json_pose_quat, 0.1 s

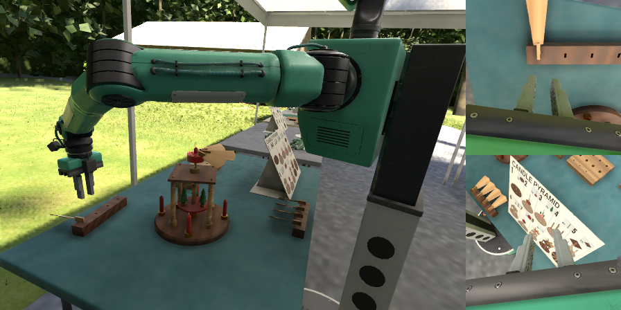R 363 -486 427, 21 59 -78, 95 -32 1, 28. L 655 497 136, -6 -1 -100, 23 -97 0, 22. Base. Camera -106 807 515, 55 -78 -30, -80 -59 8
{"right": {"position": [0.363, -0.486, 0.427], "rotation": [0.190, -0.767, -0.551, -0.270], "gripper": 0.028}, "left": {"position": [0.655, 0.497, 0.136], "rotation": [0.001, 0.993, 0.114, -0.030], "gripper": 0.022}, "base": [0.000, 0.000, 0.000]}

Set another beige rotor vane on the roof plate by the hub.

{"right": {"position": [0.363, -0.485, 0.427]}, "left": {"position": [0.672, 0.516, 0.104], "rotation": [0.003, 0.981, 0.191, -0.030]}}
